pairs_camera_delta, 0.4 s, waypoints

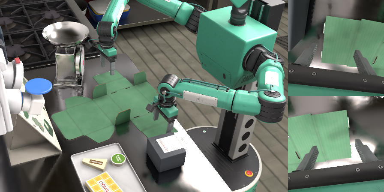R -179 -135 1938, -1 84 54, -54 -46 70, 85. L 75 118 1625, -9 75 65, -53 -59 61, 85. Base. Camera 1115, 5 -80 -60

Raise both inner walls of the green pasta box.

R: position x=+0 y=+1 z=+2 rotation rx=+0.7 ry=+0.2 rz=+0.0 | L: position x=+1 y=+1 z=+0 rotation rx=+0.0 ry=+0.0 rz=-0.2 | base forward=+0 left=+0 turn_left=+0.0
